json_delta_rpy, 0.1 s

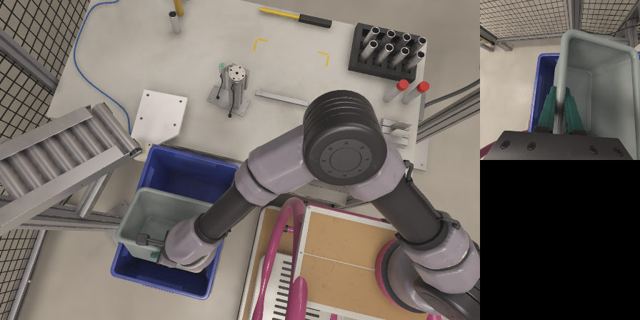R 122 556 946, -20 46 -87, 97 -2 -23, 13. Camera 209 368 1867, 22 3 -97, 23 -97 3

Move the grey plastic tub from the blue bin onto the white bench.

{"arm": {"position": {"x": 8.5, "y": -0.2, "z": 6.8}, "rotation": {"roll": 0.0, "pitch": -3.9, "yaw": 0.1}, "grip": 0.01}}
